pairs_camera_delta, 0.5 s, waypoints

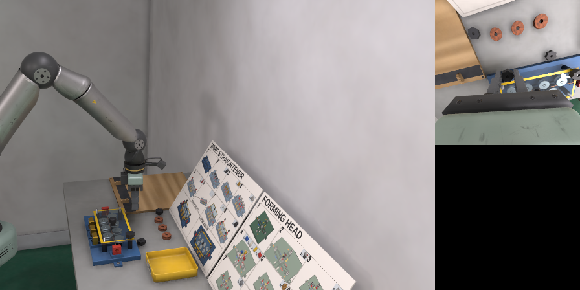R -275 196 1588, -6 94 34, 19 35 -92, 26. Base. Camera 807, 7 -94 -33

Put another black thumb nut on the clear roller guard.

position x=-39 y=+25 z=-128 rotation rx=+2.9 ry=-43.2 rz=-15.0 grip=-14 | base forward=+0 left=+0 turn_left=+0.0
